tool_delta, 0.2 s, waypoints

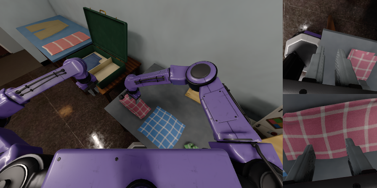R -55 627 349, 0 100 0, -77 0 64, 54. L -301 507 340, 0 100 0, 59 0 81, 22. Base. Head 0 57. Camera 709, 0 84 54, 100 0 0

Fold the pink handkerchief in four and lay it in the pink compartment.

R499498543500500495496 L500500500 E500500
